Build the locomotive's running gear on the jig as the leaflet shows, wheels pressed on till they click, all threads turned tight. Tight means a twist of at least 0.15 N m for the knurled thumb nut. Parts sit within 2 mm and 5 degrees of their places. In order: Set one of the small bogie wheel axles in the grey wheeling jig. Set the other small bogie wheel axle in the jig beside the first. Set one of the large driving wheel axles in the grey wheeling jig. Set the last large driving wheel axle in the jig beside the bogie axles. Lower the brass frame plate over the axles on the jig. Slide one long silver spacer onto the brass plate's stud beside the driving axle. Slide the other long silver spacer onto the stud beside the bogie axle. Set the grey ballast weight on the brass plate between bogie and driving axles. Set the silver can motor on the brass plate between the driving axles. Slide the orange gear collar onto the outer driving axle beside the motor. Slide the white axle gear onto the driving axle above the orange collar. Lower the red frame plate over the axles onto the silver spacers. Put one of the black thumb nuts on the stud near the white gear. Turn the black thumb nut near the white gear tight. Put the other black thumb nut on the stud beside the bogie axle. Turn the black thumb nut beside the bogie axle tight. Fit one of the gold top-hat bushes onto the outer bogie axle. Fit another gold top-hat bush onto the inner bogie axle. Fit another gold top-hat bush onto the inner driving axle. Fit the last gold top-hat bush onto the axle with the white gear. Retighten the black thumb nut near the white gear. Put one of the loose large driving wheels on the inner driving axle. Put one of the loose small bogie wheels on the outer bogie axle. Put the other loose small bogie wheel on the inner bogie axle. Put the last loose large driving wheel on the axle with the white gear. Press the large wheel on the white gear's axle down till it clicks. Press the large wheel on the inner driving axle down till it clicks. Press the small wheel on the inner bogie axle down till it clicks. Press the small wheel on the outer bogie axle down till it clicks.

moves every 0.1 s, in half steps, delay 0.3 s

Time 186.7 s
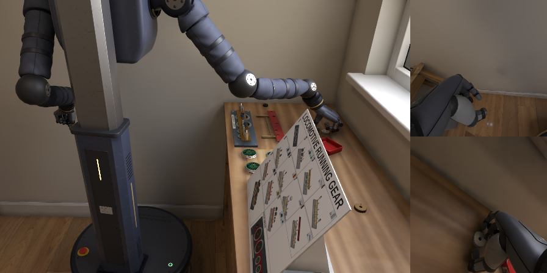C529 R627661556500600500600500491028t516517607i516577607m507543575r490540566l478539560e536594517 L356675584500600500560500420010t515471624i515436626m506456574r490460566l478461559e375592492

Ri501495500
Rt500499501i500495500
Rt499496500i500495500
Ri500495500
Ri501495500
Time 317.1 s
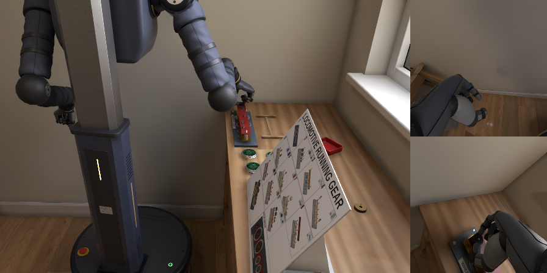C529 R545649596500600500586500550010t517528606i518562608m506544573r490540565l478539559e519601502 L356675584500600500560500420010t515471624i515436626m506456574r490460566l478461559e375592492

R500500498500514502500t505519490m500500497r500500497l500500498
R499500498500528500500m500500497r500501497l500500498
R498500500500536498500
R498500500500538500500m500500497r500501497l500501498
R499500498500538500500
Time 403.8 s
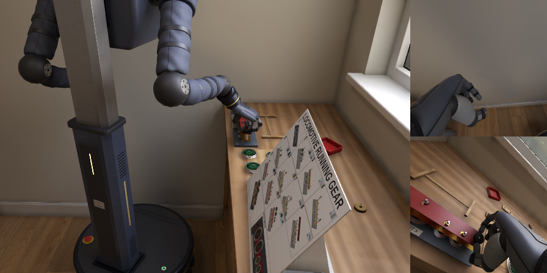C529 R544649532500600501600500499014t517527606i519568608m507545569r490541563l479540557e483579462 L374664604500600500539500408010t515471624i515436626m506456574r490460566l478461559e371581509

Rt501507499i499493498
Rt505509498i495491497
Rt506509498i495491497
Rt506505499i496494498
Rt507505498
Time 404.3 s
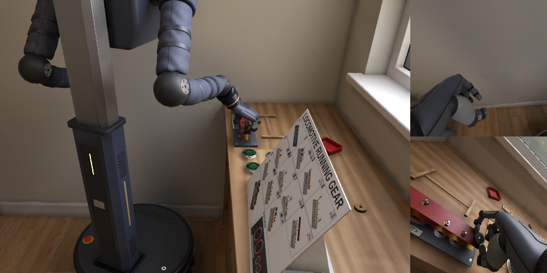C529 R544649532500600501600500499006t505532606i530561608m507545569r490541563l479540557e483579462 L374664604500600500539500408010t515471624i515436626m506456574r490460566l478461559e371581509

Rt507504498i495495497
Rt508505497i495495496
Rt508505497i494494496
Rt508505497i494493496
Rt508505496
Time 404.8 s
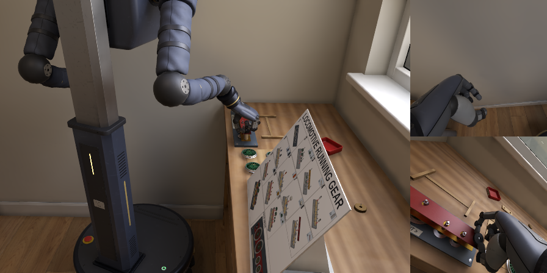C529 R544649532500600501600500499004t508533607i527560609m507545569r490541563l479540557e483579462 L374664604500600500539500408010t515471624i515436626m506456574r490460566l478461559e371581509

Ri497492496
R500502500
Rt502497499i499501499
Rt501496499i500504499
Rt499497500i501504500
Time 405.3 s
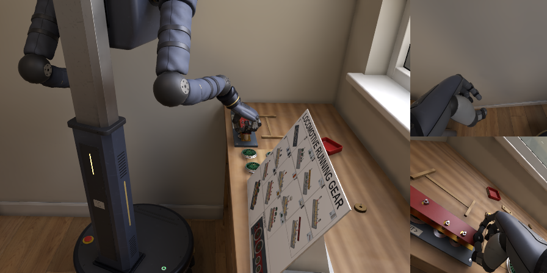C529 R544649532500600501600500499008t516531607i519564609m507545569r490541563l479540557e483579462 L374664604500600500539500408010t515471624i515436626m506456574r490460566l478461559e371581509

Rt495499500i505502500
Rt490501500i510498500
Rt488502500i511496500
Rt491503500i507495500
Rt498505500i501494499
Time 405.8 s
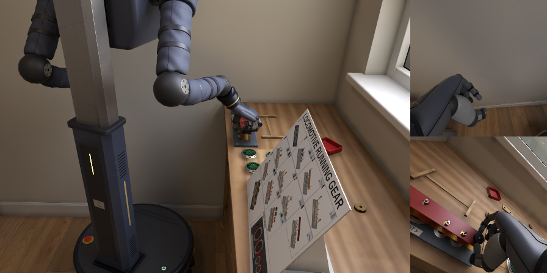C529 R544649532500600501600500499014t516527606i520568608m507545569r490541563l479540557e483579462 L374664604500600500539500408010t515471624i515436626m506456574r490460566l478461559e371581509

Rt504508499i496492498
Rt506510498i494491497
Rt506506499
Rt506505498i496494497
Rt507505498i496494497
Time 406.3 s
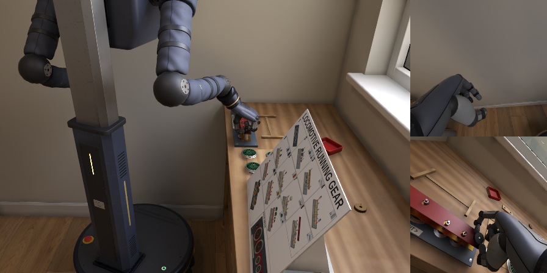C529 R544649532500600501600500499004t506533606i529560607m507545569r490541563l479540557e483579462 L374664604500600500539500408010t515471624i515436626m506456574r490460566l478461559e371581509

Rt507505497i495494496
Rt508505497i495495497
Rt508505496i494494496
Rt508505496i495493496
Ri496492496
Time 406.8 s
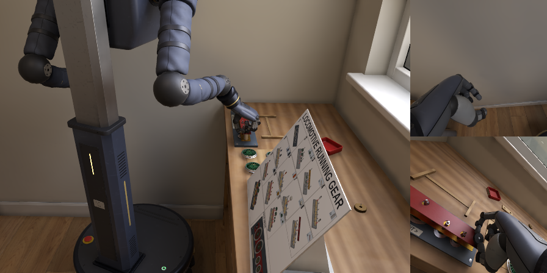C529 R544649532500600501600500499005t509533607i526561609m507545569r490541563l479540557e483579462 L374664604500600500539500408010t515471624i515436626m506456574r490460566l478461559e371581509

Rt505506497
Rt502498499i499500499
Rt501497499i500503499
Rt500496500i500504500
Rt496498500i503503500
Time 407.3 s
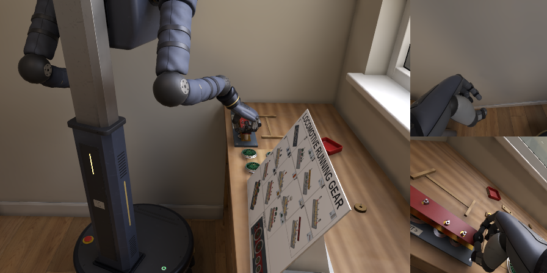C529 R544649532500600501600500499008t517531607i518564609m507545569r490541563l479540557e483579462 L374664604500600500539500408010t515471624i515436626m506456574r490460566l478461559e371581509

Rt491500500i508500500
Rt488502500i511497500
Rt490503500i510495500
Rt496505500i504494500
Rt502507499i498492498
